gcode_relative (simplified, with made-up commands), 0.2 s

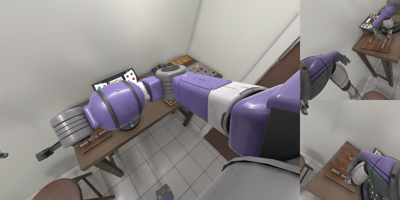R 423 55 66, -9 0 -100, 100 5 -9, 15, tips 15 32 125, 24 62 126, 6 62 125, -10 40 66. L 420 316 127, 0 0 -100, -90 44 0, 96, tips 15 12 123, 24 -105 124, 6 -106 125, -10 -40 66. Base. Head -34 52. Camera 149 -42 508, 51 -34 -79, -56 -83 0

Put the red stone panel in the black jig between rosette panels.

T1 G91 G1 X-0.2 Y1.4 Z-10.6 A0.0 B0.0 C0.0 S14.7
T2 G91 G1 X0.0 Y0.0 Z0.0 A0.0 B0.0 C0.0 S80.3
T2 M100 (thumb) 0.0 -8.9 0.6
T2 M100 (index) 0.0 12.1 0.7
T2 M100 (middle) 0.0 10.1 0.0
